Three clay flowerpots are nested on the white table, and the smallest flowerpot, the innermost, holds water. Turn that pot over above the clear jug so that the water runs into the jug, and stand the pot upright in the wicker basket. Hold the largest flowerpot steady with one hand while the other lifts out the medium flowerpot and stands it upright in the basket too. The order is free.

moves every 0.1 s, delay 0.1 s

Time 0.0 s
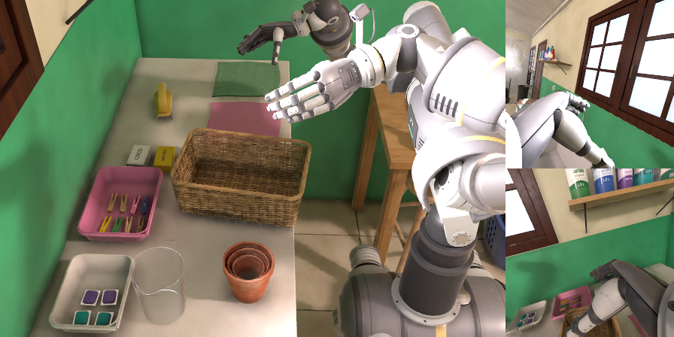C541 R505665547452558434417494555081t513490603i518589604m503590605r489590602l476588586e572702608 L513612424414548517534530589081t513510603i518411604m503411605r489410602l476412586e612615382

hold
Lt500501500i500498500
Lt500507497i500492496m500495498r500498499
Lt500514493i500488493m500490494r500492496l499496497
Lt499517489i500483489m500482488r500488493l499491493
Lt500515488i500484488m500487490r500482487l498485486
Lt499508492m500491493r500487490
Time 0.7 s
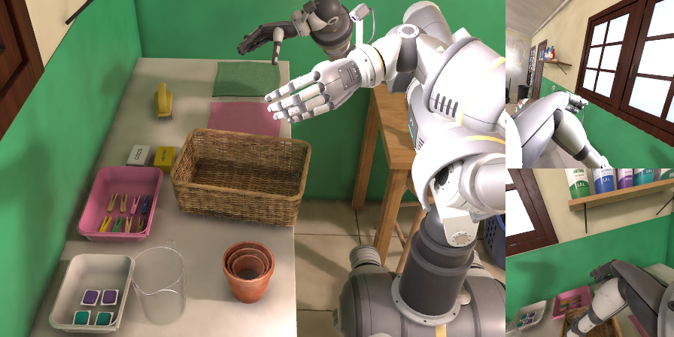C541 R505665547452558434417494555081t513490603i518589604m503590605r489590602l476588586e572702608 L513612424414548517534530589081t513522598i518402600m503401600r489403599l476410584e612615382

Lt501504496i500493493m500494495l499491491
Lt500502498i500497496r500496497
Ll499497497
Lt500501499r500499499l499497496
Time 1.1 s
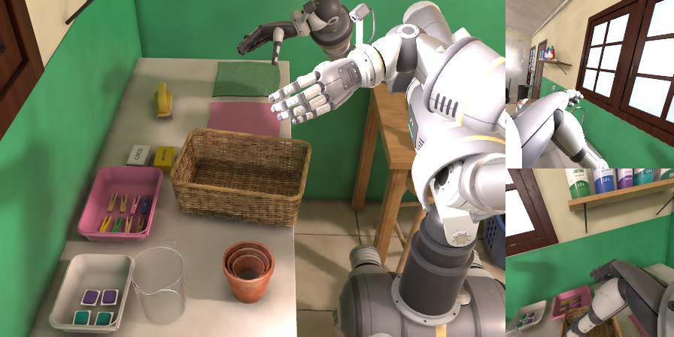C541 R505665547452558434417494555081t513490603i518589604m503590605r489590602l476588586e572702608 L513612424414548517534530589081t513531590i518390590m503390591r489390588l475398574e612615382

L499502500499501499500l499497496
L498506500499501497500
L496510499498502495500
L494513499497503494500
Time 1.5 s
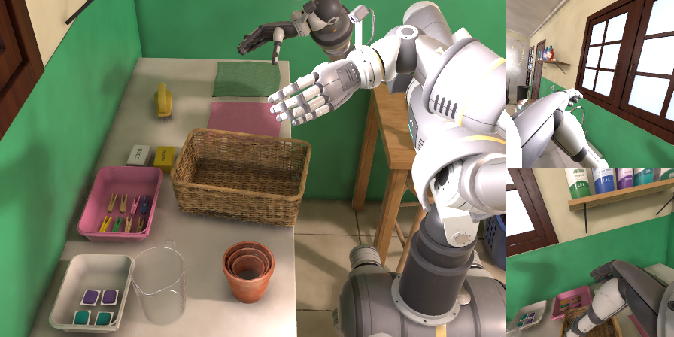C541 R505665547452558434417494555081t513490603i518589604m503590605r489590602l476588586e572702608 L512614424415550517536530589081t513531589i518390590m503389591r489389588l475397572e611615381

L493516499496504492500
L493520500495506490500
L492523500495507489500
L492527500494508488500e488508492
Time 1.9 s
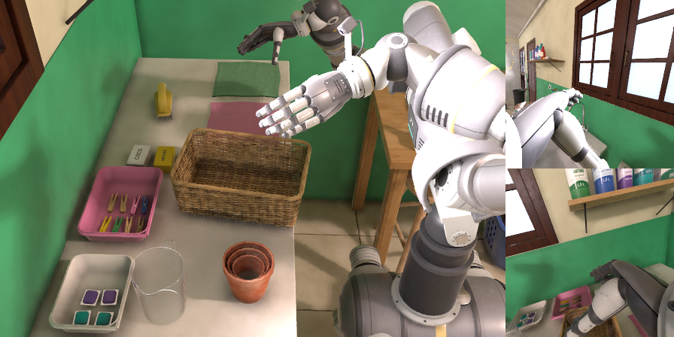C541 R505665547452558434417494555081t513490603i518589604m503590605r489590602l476588586e572702608 L510621424423561519545530584081t513531589i518390590m503389591r489389588l475396572e609616380

L492530500493509486500e487510491
L492533499493511485500e488510492
L492536500493513485500e488511491
L494538500493514485500e487512490
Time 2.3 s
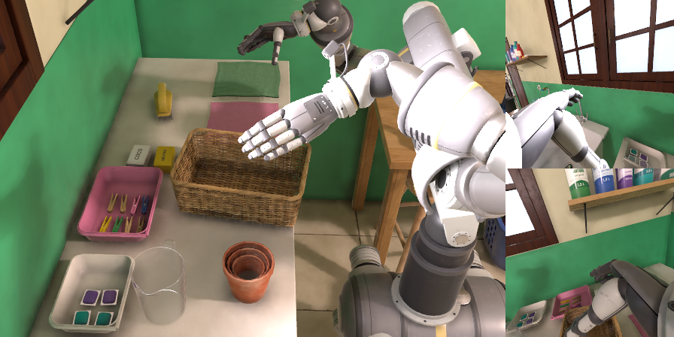C541 R505665547452558434417494555081t513490603i518589604m503590605r489590602l476588586e572702608 L507635424441577522562527573081t513531589i518390590m503389591r489389588l475396571e604620376

L495540499492515485500
L495543499493517485500
L496545498493519485500
L497546496493521487500
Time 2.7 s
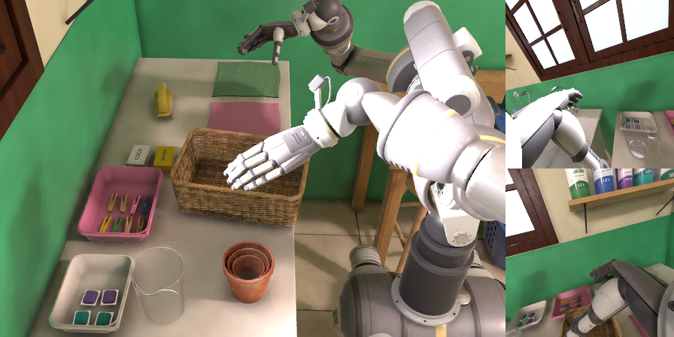C541 R505665547452558434417494555081t513490603i518589604m503590605r489590602l476588586e573702608 L505653424466591523583518553081t513531589i518390590m503389591r489389588l474396571e598626372

L498547495494522488500
L499550494495522489500
L499552493495523492500e493527488
L500556491496523494500e495531488
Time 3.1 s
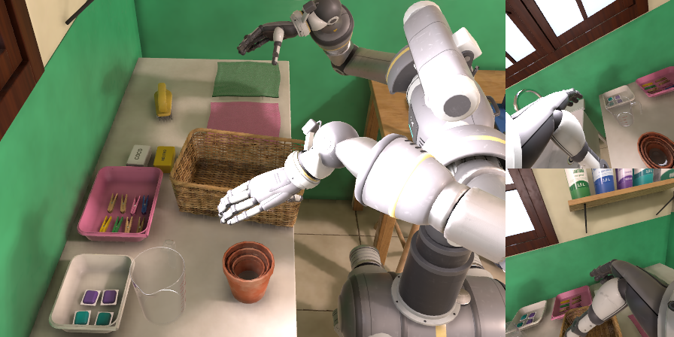C541 R505665547452558434417494555081t513490603i518589604m503590605r489590602l476588586e573702608 L505675422491597521598504522081t513531589i518390590m503389591r489389588l474396571e593637366

L501561489496523496500e496537487
L503570487496524498500e499542487
L506582487497523500500
L511590490498518502500
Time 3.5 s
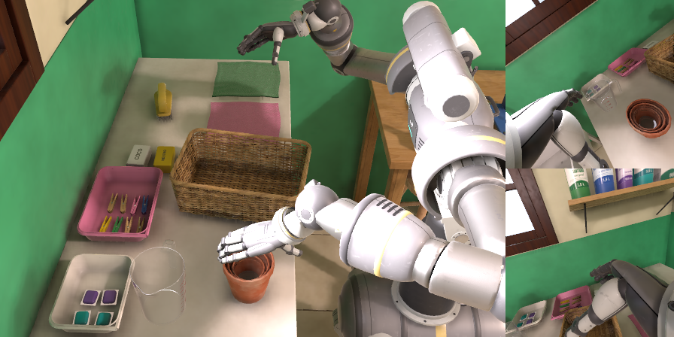C541 R505665547452558434417494555081t513490603i518589604m503590605r489590602l476588586e572702608 L506707417505599515598498481081t513531589i518390590m503389591r489389588l474396571e591659359

L513586496500509503500
L512570502502498503500
L509552505504489502500
L505538506506483502500e513544505
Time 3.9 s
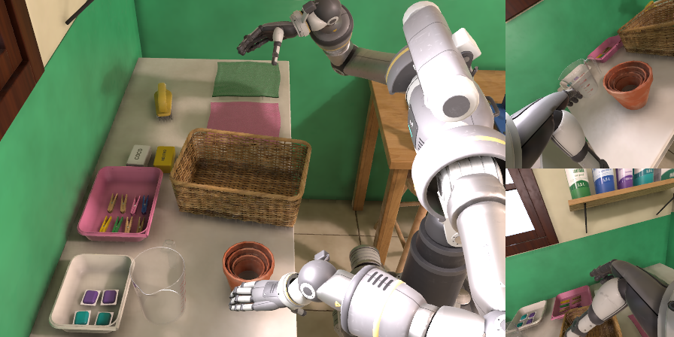C541 R505665547452558434417494555081t513490603i518589604m503590605r489590602l476588586e572702608 L511739415503599515596502472081t513531589i518390590m503389591r489389588l474396571e595679358

L502529506508480503500e513538507
L499522506510478504500e514536508
L498517506511477505500e514535510
L497513506512477507500e515532511
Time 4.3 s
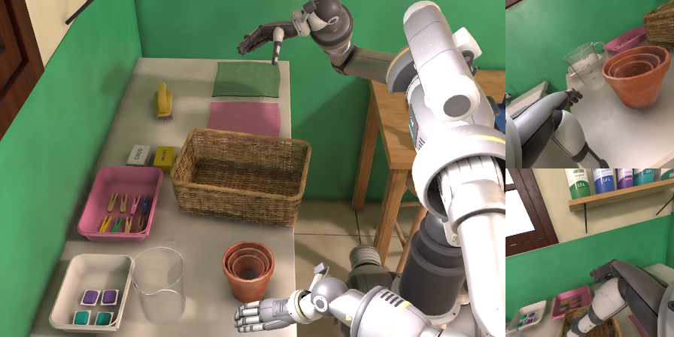C541 R505665547452558434417494555081t513490603i518589604m503590605r489590602l476588586e572702608 L512753418493596527600507501081t513531589i518390590m503389591r489389588l474395571e601698361

L497509506513478508500e515531513
L499507507514479508500e516530514
L499505507514479509500e517530516
L501503508514481510500e518527517
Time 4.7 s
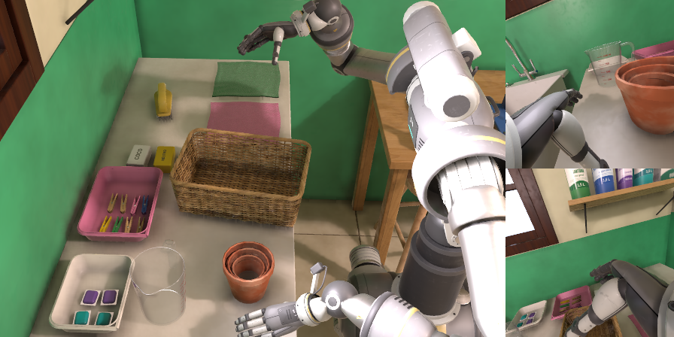C541 R505665547452558434417494555081t513490603i518589604m503590605r489590602l476588586e572702608 L510757422472587540592514536081t513531589i518390590m503389591r489389588l474395571e608711366

L503500508515483511500e518525518
L505500508515484511500e519523518
L506499508514485510500e519522519
L509497509514487510500e520519520
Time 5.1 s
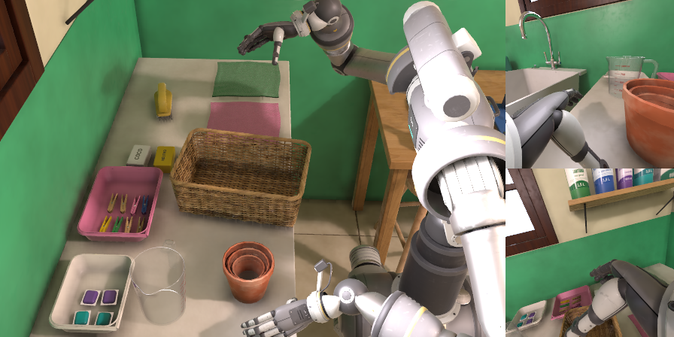C541 R505665547452558434417494555081t513490603i518589604m503590605r489590602l476588586e572702608 L511758425447571547576515563081t513531589i518390590m503389591r489389588l474395571e616722374

L511497509513488510500e520517520
L511497509512490509500e520515520
L511497509511491509500e521514520
L512496508510492509500e519511519
